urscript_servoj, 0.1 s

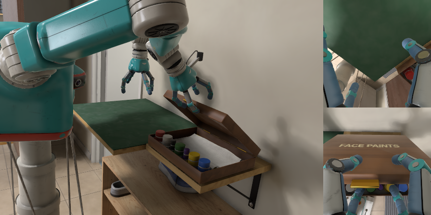R joints 106 66 -97 126 -118 57 34, 492 -165 211, 63 17 -76, -31 -84 -45, 70, tips 0 -42 123, 42 0 123, 0 42 123, -42 0 123. L joints 108 53 -92 118 -72 73 99, 368 131 172, 0 1 -100, 96 28 0, 110, tips 0 62 123, 96 0 108, 0 -61 123, -96 0 109. Torso joints 480. Base. Camera 145 -928 427, 28 92 -29, 96 -27 8
servoj([1.8544, 1.1472, -1.6943, 2.2040, -2.0649, 0.9929, 0.5953]) # right
rq_move(113) # right
set_thumb([0.000, -0.042, 0.123]) # right
set_index([0.042, 0.000, 0.123]) # right
set_middle([0.000, 0.042, 0.123]) # right
set_ring([-0.042, 0.000, 0.123]) # right
servoj([1.8765, 0.9199, -1.6142, 2.0656, -1.2633, 1.2804, 1.7256]) # left
rq_move(33) # left
set_thumb([0.000, 0.062, 0.123]) # left
set_index([0.096, 0.000, 0.108]) # left
set_middle([0.000, -0.061, 0.123]) # left
set_ring([-0.096, 0.000, 0.109]) # left
set_torso([0.480])
set_base([0.000, 0.000, 0.0000])

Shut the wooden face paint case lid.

servoj([1.7418, 1.1647, -1.7076, 2.3372, -2.3192, 1.0369, 0.7683]) # right
set_middle([0.000, 0.041, 0.123]) # right
set_ring([-0.041, 0.000, 0.123]) # right
rq_move(32) # left
set_index([0.096, 0.000, 0.109]) # left
set_middle([0.000, -0.062, 0.124]) # left
set_base([0.000, 0.000, 0.0005])
